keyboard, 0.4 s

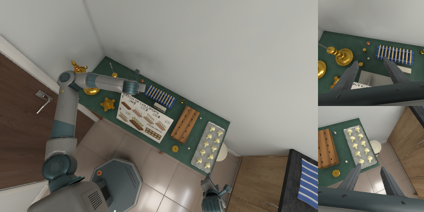R 382 886 -118, 42 87 26, 53 0 -85, 60. L -66 904 470, 8 87 49, 99 0 -16, 78. Base. Camera 1227, 8 94 34, 100 -9 0

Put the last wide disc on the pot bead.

L> d76 f4 s60 e7
